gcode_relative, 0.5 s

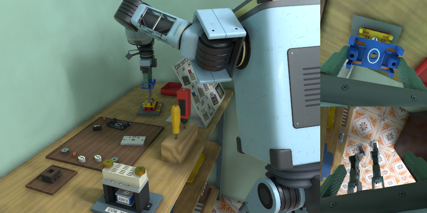R 331 -157 300, 0 0 -100, 0 -100 0, 110. L 560 382 147, 0 0 -100, 95 -31 0, 89. Base. Camera -723 545 572, 91 -15 -39, -18 -98 -4

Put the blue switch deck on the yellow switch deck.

T2 G91 G1 X1.6 Y-3.1 Z-3.6 A0.1 B0.1 C-0.3 S85.2
